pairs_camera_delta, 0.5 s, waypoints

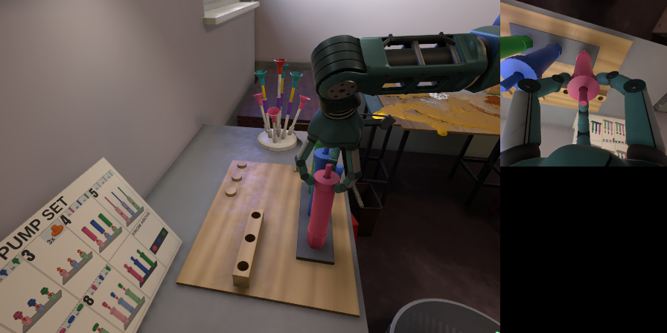R 155 23 543, 2 82 57, -46 51 -72, 46, tips 0 -32 152, 27 15 152, -27 16 152. Base. Camera 549, -2 -83 -56

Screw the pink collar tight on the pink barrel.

position x=+1 y=-1 z=+0 rotation rx=+0.3 ry=+9.7 rz=+6.6 grip=-15 thumb thumb_x=+0 thumb_y=+9 thumb_z=-3 index index_x=-10 index_y=-6 index_z=-4 middle middle_x=+10 middle_y=-5 middle_z=-3 | base forward=+0 left=+0 turn_left=+0.0
